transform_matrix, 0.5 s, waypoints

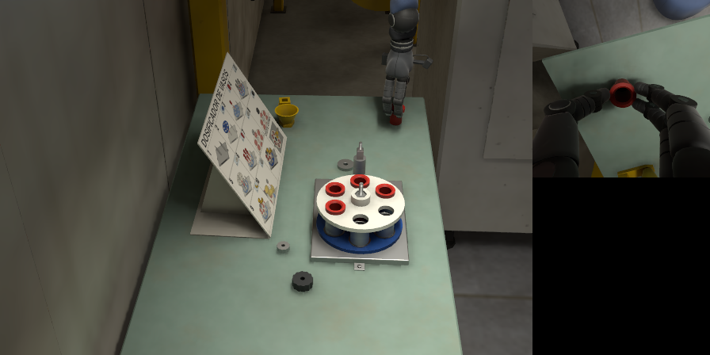R 552 -607 877, 0 1 -100, 21 98 1, 37, tips 0 -29 176, 15 30 178, -15 30 178. Base. Camera 567 1258 2009, 15 -79 -60, -99 -17 -3
matrix: -0.978 0.209 -0.005 0.552 0.209 0.978 0.008 -0.607 0.006 0.006 -1.000 0.877; gripper: 0.037; thumb: 0.000 -0.029 0.176; index: 0.015 0.030 0.178; middle: -0.015 0.030 0.178
base: 0.000 0.000 0.000

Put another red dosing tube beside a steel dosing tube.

matrix: -0.979 0.202 -0.007 0.552 0.202 0.979 0.005 -0.596 0.007 0.003 -1.000 0.895; gripper: 0.020; thumb: 0.000 -0.004 0.166; index: 0.015 0.009 0.171; middle: -0.015 0.009 0.171
